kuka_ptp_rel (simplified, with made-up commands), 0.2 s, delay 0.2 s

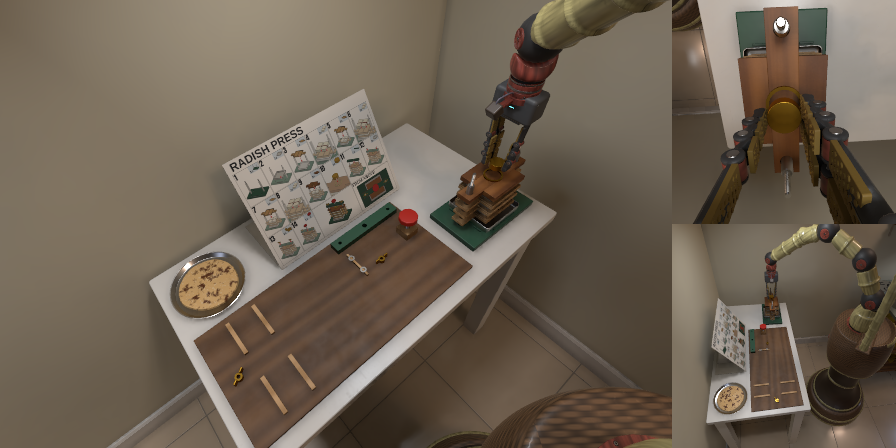R joints 0 30 25 75 0 49 52, 699 -1 196, 0 1 -100, 80 60 0, 33. Torso joints 255. Camera 47 335 801, 62 6 -78, -1 -100 -8

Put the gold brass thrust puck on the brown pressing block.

GRIP(29.1)
